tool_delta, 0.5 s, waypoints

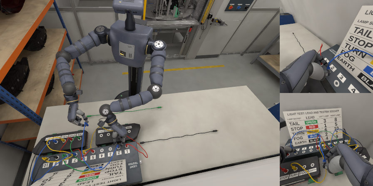R -283 724 309, 57 80 -21, -35 0 -94, 1, tips 14 36 124, 16 59 126, 7 45 63, -10 43 56, -22 41 52. L -80 781 202, -13 80 -59, -98 0 21, 2, tips 15 -35 124, 16 -58 126, 6 -45 63, -10 -43 56, -22 -42 51. Base. Camera 908, 5 79 61, 100 -6 0

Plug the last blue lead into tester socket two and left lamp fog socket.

R500500500500500500499t501509497i501491497m500499500r500499500l501500500 L498500503500500500498t502491497i502508497m500500500r500499499l500500500 B500500499
